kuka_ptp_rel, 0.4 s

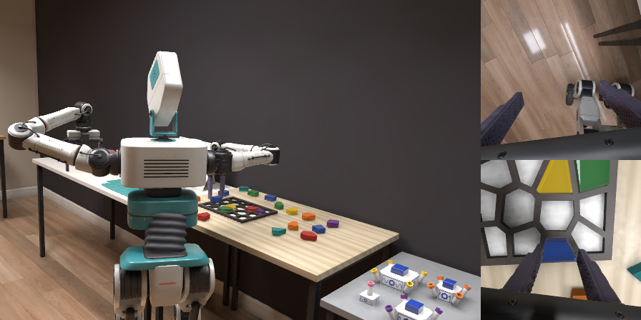R joints 90 64 -89 110 -90 91 28, 425 -311 50, 0 0 -100, -30 95 0, 56. L joints 142 72 -111 122 -61 106 -115, 320 320 227, 0 0 -100, 24 -97 0, 128. Torso joints 282. Base. Camera -1645 178 656, 94 -28 -19, -27 -96 5

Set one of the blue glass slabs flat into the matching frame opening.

R: PTP_REL {A1 -0.66, A2 0.27, A3 -0.22, A4 0.41, A5 -0.80, A6 -0.98, A7 0.82}
R: GRIP(48.2)
